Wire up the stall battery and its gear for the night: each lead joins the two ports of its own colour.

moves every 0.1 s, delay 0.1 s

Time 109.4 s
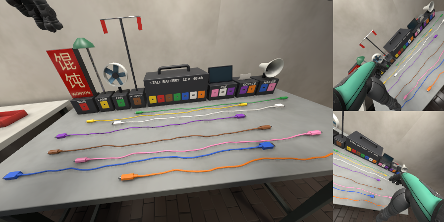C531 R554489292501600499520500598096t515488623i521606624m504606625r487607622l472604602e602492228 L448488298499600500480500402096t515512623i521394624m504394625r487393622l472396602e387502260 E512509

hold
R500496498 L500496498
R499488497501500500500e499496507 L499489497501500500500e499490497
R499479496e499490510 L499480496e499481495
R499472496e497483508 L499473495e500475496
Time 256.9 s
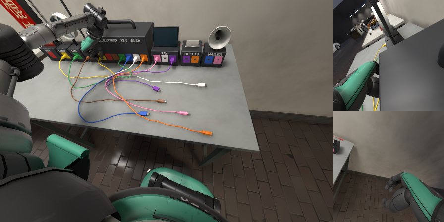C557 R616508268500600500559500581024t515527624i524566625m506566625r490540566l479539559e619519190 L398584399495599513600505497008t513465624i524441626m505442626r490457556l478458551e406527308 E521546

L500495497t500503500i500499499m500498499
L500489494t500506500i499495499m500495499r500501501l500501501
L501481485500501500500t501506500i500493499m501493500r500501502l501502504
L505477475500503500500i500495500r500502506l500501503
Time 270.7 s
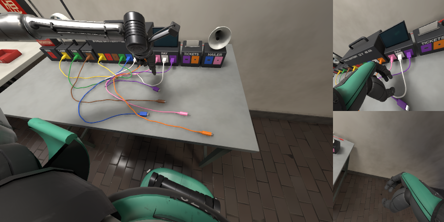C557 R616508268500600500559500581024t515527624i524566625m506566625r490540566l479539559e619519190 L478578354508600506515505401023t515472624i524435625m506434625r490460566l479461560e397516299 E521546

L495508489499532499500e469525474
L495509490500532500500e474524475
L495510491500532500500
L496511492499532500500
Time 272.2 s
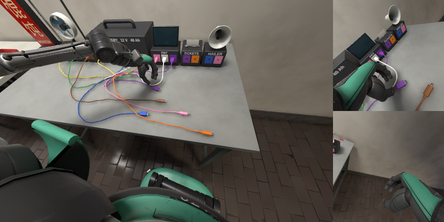C557 R616508268500600500559500581024t515527624i524566625m506566625r490540566l479539559e619519190 L475587346509599496444502417023t515472624i524435625m506434625r490460566l479461560e383528285 E521546

L502519496500501500500
L501515498
L501511499
L501506499
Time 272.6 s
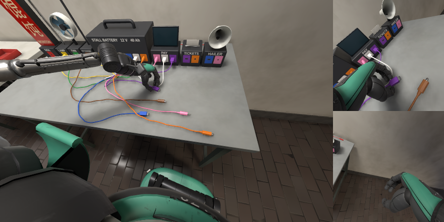C557 R616508268500600500559500581024t515527624i524566625m506566625r490540566l479539559e619519190 L476594345510599496443502418022t515472624i524435625m506434625r490460566l479461560e384528286 E521546

Li500499501
Li500499501
Li501498501
Lt501498500i501501500m500502500
Lt500495500i501504500m500504500
Lm500504500
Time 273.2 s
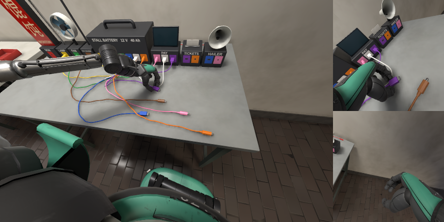C557 R616508268500600500559500581024t515527624i524566625m506566625r490540566l479539559e619519191 L476594345510599497443503418022t515472624i524436625m506435625r490460566l479461560e384528287 E521546

Lt500495500m500504500
L500506499499501500500t501494500i500505500m500505500
Lt501493500i499505500
Lt501492499i499506500m500505500
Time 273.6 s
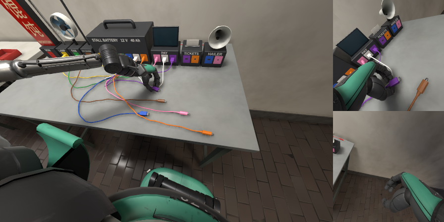C557 R616508268500600500559500581024t515527624i524566625m506566625r490540566l479539559e619519191 L477593345510599496442503418016t514471625i524439626m506440625r490460566l479461560e384528287 E521546

Lt501496499i499507500m500505500
Li500504499m500506500
Li500502499m500506500
Lm500506499
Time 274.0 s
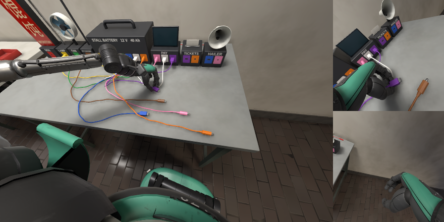C557 R616508268500600500559500581024t515527624i524566625m506566625r490540566l479539559e619519191 L477593345510599497442503418013t514471625i524442626m506444626r490460566l479461560e384528287 E521546

Lt502486497i499508498m500505498r500500499l500500499
Lt503477493i498512496m499509495r500500497l500500497
Lt504470489i497516494m499512493
Lr500500497
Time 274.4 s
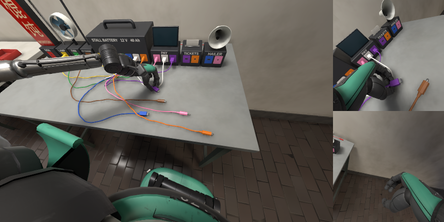C557 R616508268500600500559500581024t515527624i524566625m506566625r490540566l479539559e619519191 L477593345510599497442503419010t514469625i525443626m507445625r490460564l479461558e384528287 E521546

Lr500500497l501499497
hold
Lr500500497
Lt504472489r499500497l500500498
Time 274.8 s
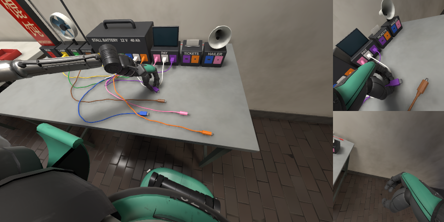C557 R616508268500600500559500581024t515527624i524566625m506566625r490540566l479539559e619519191 L477594345510599496442503418009t514468625i526443626m508445625r491460560l479460555e384528287 E521546

L498504499499498500500
L495498500499487500500i495516494r500499497l500500498
L491489502500476501500
L488482503501469501500
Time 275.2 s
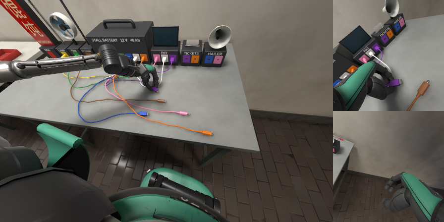C557 R616508268500600500559500581024t515527624i524566625m506566625r490540566l479539559e619519190 L475592345510599497457502410009t512468624i525443626m508444625r490459557l479460552e384528286 E521546

L487478504501467500500m497514493r499499499l500499499
L486480504501466500500
L486481505501466501500
L484483506500466501500r500498499l500499499
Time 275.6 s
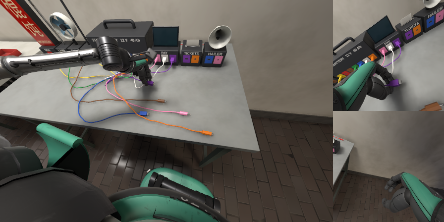C557 R616508268500600500559500581024t515527624i524566625m506566625r490540566l479539559e619519190 L469584347510599504503504400009t511468624i524443626m506445626r490458556l478459552e385527288 E521546

L483484507500467501500
L481486508500467501500e514487516
L480488508500466501500
L478489509501466501500
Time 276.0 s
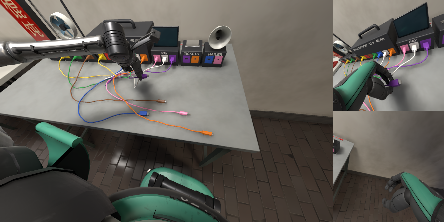C557 R616508268500600500559500581024t515527624i524566625m506566625r490540566l479539559e619519190 L462578350507599508548504413009t511468624i524443626m506445626r490457556l478458551e390523294 E521546

L476491510500466502500
L475492511500467502500
L475493511500467501500e513492512
L475493511501467501500
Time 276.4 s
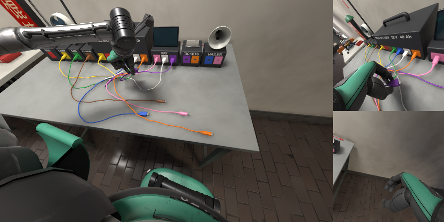C557 R616508268500600500559500581024t515527624i524566625m506566625r490540566l479539559e619519190 L451575355500599510583505445009t512468624i524443626m506445625r490457556l478458551e395520299 E521546

L475492511501467501500
L475493511501467501500
L475494511500467501500e511494509
Re500500501 L475494511500467501500e514485508
